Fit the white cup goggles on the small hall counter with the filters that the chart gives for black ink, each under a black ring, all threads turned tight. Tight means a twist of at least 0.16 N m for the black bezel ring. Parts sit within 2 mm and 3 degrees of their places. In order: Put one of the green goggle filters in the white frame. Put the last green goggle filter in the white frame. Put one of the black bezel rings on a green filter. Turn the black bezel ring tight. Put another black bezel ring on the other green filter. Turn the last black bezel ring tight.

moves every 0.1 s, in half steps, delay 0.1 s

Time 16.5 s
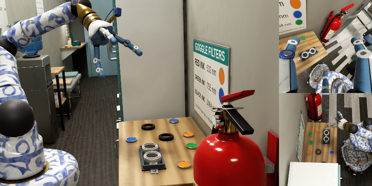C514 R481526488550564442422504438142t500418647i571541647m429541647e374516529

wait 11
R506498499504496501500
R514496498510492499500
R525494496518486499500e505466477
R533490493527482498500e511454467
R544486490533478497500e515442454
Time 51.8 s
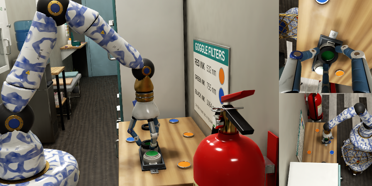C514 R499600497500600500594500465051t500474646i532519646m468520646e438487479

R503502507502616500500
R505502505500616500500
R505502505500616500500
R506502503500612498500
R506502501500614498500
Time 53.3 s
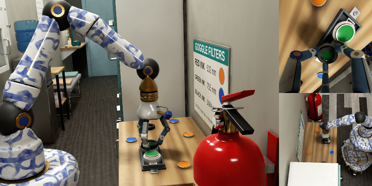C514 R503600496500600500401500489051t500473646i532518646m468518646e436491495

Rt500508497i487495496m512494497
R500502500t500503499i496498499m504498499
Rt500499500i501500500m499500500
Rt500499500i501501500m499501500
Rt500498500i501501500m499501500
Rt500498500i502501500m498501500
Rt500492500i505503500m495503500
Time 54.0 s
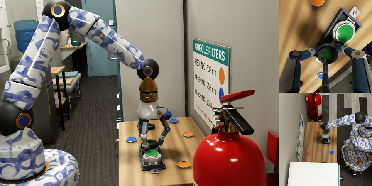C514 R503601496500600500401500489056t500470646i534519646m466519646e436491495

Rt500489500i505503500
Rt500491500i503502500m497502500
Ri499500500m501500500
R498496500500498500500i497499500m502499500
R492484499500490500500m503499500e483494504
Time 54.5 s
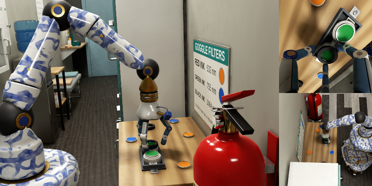C514 R503601496500600500401500488068t500460646i537521646m463521646e436491495

R486472498500474500500i498499500e476488500
R488478498500438500500e484488487
R496492497500404500500
R502500500500386502500
R500500500500384502500
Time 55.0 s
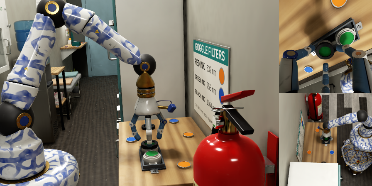C514 R501597496500600500426500433065t500460646i535521646m465521646e434488491

R500500500500382500500
R500500498500382500500
R500500500500382502500
R500500500500382502500
R500500500500382500500
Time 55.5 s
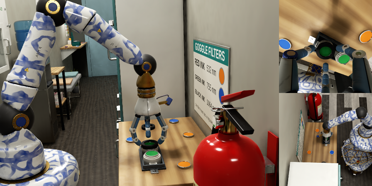C514 R501597496500600500523500403065t500460646i535521646m465521646e435487485

R500500500500384500500
R500500500500384502500
R500500500500382502500
R500500500500384502500
R500498500500382502500
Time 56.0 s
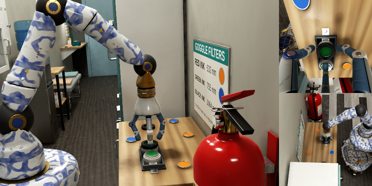C514 R501597496500600500596500473065t500460646i535521646m465521646e437487480

R502498500500382502500
R500500500500382500500
R500500500500382500500
R500500500500382502500
R500500500500382502500
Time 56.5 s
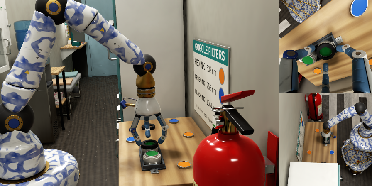C514 R501597496500600500570500571065t500460646i535521646m465521646e438486476

R500500500500382502500
R500500498500382500500
R500500498500382500500
R500500500500382502500
R500500500500382502500
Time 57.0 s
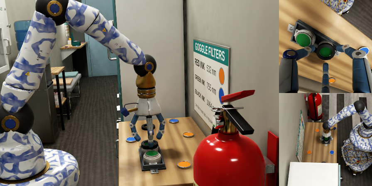C514 R501597496500600500471500596065t500460646i535521646m465521646e440487471

R500500500500382500500
R498500500500382500500
R500500500500382500500
R500500500500382500500
R500500500500384500500
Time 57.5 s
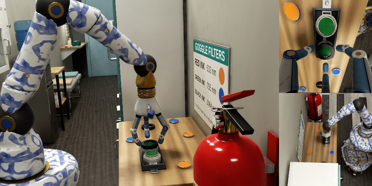C514 R501597496500600500402500521065t500460646i535521646m465521646e441487467

R500502500498390500500
R500512500500420500500
R500522500500456500500
R500518500500482500500e516508488
hold
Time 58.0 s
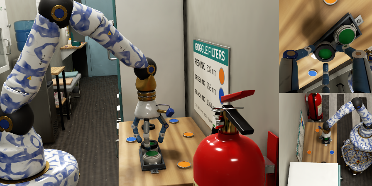C514 R501600496500600500408500461065t500460646i535521646m465521646e445489463

hold
hold
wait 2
Rt500505500i496497500m504497500
hold
Rt500505500
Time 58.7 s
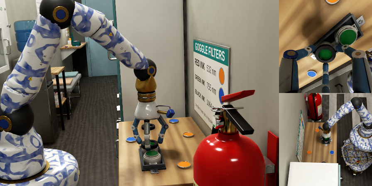C514 R501600496500600500408500461059t500463646i533519646m467519646e445489463

Rt500505500i496498500m504498500
Rt500499500i496498500m504498500
Rt500499500i500501500m504498500
Rt500504499i496498499m503498499
Rt500511497i488493496m511494496
Rt500517495i481489493m518490493
Rt500517495i480488492m519489492
R500498498500524500500t500516495m518489493
R500500498500568500500
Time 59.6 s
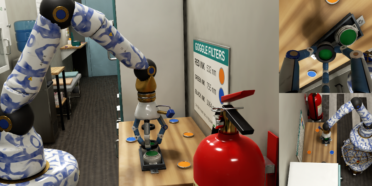C514 R501600496500600500407500463051t500466646i530518646m472517646e445489463

R500500500500600500500
R500500500500612500500
R498500500500614500500
R498500500500614500500
R498500500500614500500
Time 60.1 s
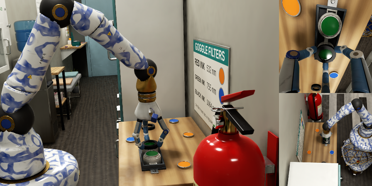C514 R501600496500600500414500551051t500466646i529517646m472516646e443488468

R498500500500612498500
R498500500500612498500
R498500500500612500500
R498500500500614500500
R498500500500612500500
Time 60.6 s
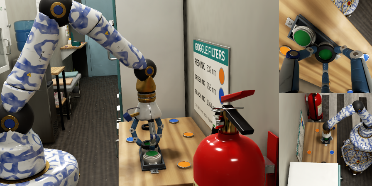C514 R501600496500600500499500600051t500466646i529517646m471516646e441487473

R498500500500612500500
R498502500500614500500
R498500502500614498500
R498500502500614498500m519490493
R498500500500614498500
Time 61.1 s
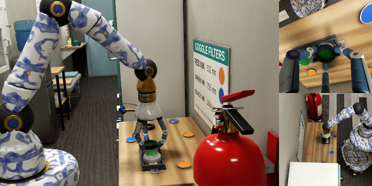C514 R501600496500600500585500553051t500466646i529518646m471517646e440487478

R498500500500614500500
R498500500502612500500
R500500500500612498500
R500500500500612498500
R500500500500614498500
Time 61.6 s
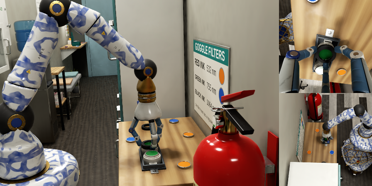C514 R501601496500600500589500455051t500466646i530518646m472517646e438488483

R500500500500612500500
R498500500500612500500
R498500500500612498500
R498498500500616498500
R500498500500614500500i481490493
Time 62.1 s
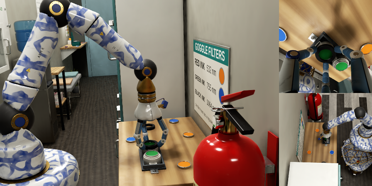C514 R501601496500600500508500400051t500466646i530517646m472517646e437488488

R500500500500614500500
R500500500500612500500
R500500500498612500500
R498498500498612500500
R498498500500614498500i479492493m515488494e488512539
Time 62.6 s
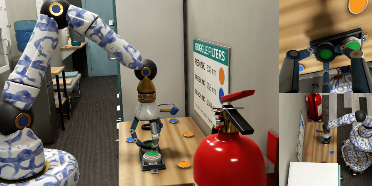C514 R501601496500600500419500441051t500466646i531516646m474518646e435490495

R498500498500590498500
R498500500500548500500i477495493m511482494
Ri475499493m508477494
Ri480497494m507475494
hold
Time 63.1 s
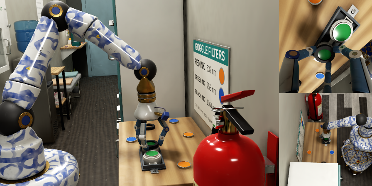C514 R501601496500600500401500488051t500464647i527516646m477523646e434492499

Rt500510498i492497498m505488498
Rt500501500i501499500m502502500
Rt500499500i501499500m503504500
Rt500499500i501500500m501503500
Rt500498500i500500499m501503499
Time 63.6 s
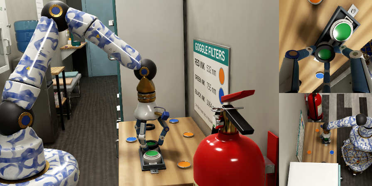C514 R501601496500600500401500488055t500462647i530517646m474522647e434492499

Rt500497500i501501500m500504499
Rt500496500i505503500m494503500
Rt500498499i506504500m492499500
Ri504503500m492496500
Rt500501500m495496500
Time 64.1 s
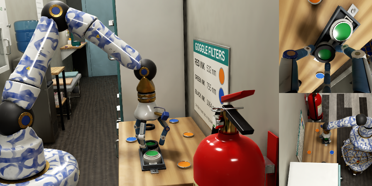C514 R501601496500600500401500489065t500459646i535520646m468523646e434492499

R500494500e495502507
R500486500e491500509
R499472504m499499500e484498510
R501458510e478496511
R500458528500476500500e476498515
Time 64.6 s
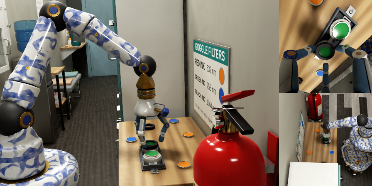C514 R501595497500600500401500489065t500460647i535520646m465520646e431491501

R500470553500434500500e485498508
R502482569498400502500e494498499
R501492573498390502500
R501498575500390502500
R499500575500390502500
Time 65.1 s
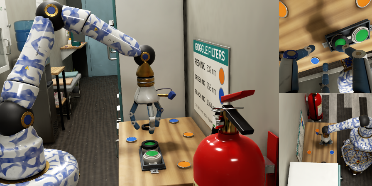C514 R501591513500600499440499420065t500460647i535520646m465520646e429491502

R501502575502390500500
R501502575502390500500
R501502575502388500500
R501502575500390500500
R501502573500390500500
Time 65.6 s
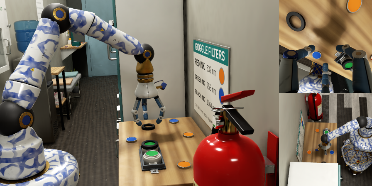C514 R501591533500600499535499406065t500460647i535520646m465520646e433494504

R501500575500390502500
R501502575500388502500
R501502575502388502500
R499504573502390500500
R500508569502390500500
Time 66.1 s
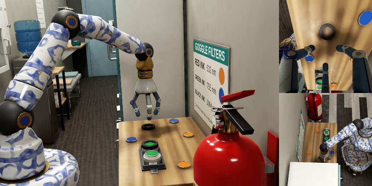C514 R501592553500600500598500480065t500460647i535520646m465520646e440500508

R499514559500390500500
R502522541500392500500
R501524522500402500500
R501520508500422500500
R500514502500452500500
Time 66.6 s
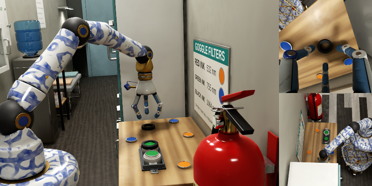C514 R501597562500600500577500564065t500460647i535520646m465520646e446505510

R500506500500478500500
hold
hold
hold
hold
R501514496t500496500i503502500m497502500
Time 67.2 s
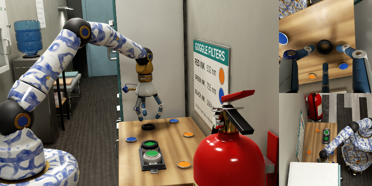C514 R501598562500600500570500571065t500460647i535520646m465520646e446505510

R503530494
R503542494
R501546496
R500536498
R500522500
